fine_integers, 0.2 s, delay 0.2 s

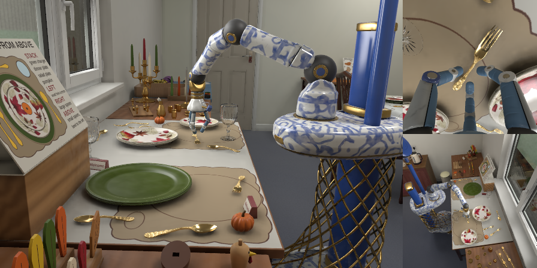R 383 -441 50, -1 1 -100, 99 -16 -1, 31, tips 0 -23 147, 20 12 146, -20 12 147. Base. Camera 856 1121 457, -29 -92 -25, -95 30 2
38278,-44102,5049,-23817,-20332,14,3068,0,-2315,14664,2021,1184,14645,-2030,1172,14658,0,0,0

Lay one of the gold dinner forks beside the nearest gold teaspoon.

38267,-44209,1460,-23835,-20370,17,3069,0,-2336,14671,2050,1223,14680,-1998,1214,14673,0,-1,0
